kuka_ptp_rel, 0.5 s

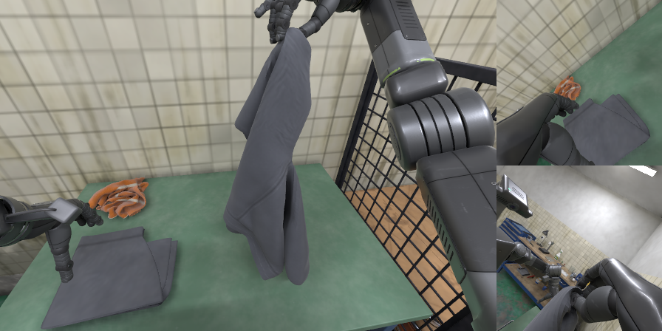R joints 105 17 -33 31 131 -115 -51, 463 -129 1422, -26 58 -77, -31 70 64, 0, tips 22 47 121, 19 62 125, 5 42 123, -12 49 122, -27 88 110. L joints 59 67 -39 136 64 -95 57, 380 262 1093, 0 0 -100, -100 0 0, 96, tips 15 12 123, 21 -106 124, 4 -106 125, -13 -107 122, -28 -104 102. Torso joints 346. Base. Head -9 34. Camera 85 -12 1455, 81 -12 -57, -15 -99 0

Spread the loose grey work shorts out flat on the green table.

R: PTP_REL {A1 1.12, A2 0.36, A3 -4.39, A4 -1.55, A5 3.92, A6 0.02, A7 -1.72}
R: SET_middle({middle_x -0.1, middle_y 0.4, middle_z 1.0})
L: PTP_REL {A1 0.10, A2 -0.03, A3 0.04, A4 -0.05, A5 0.09, A6 -0.08, A7 -0.04}
